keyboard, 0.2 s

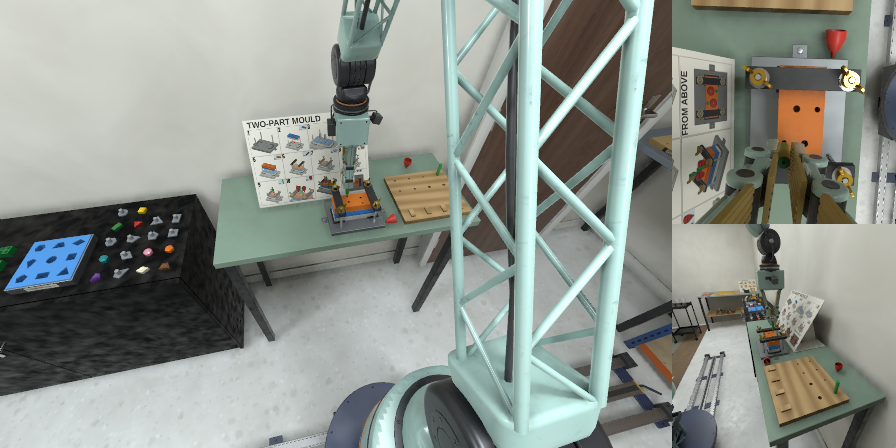R 37 571 665, 0 100 0, 9 0 -100, 11. Camera 726, 0 76 64, 100 0 0

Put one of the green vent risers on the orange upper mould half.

> f3 x11
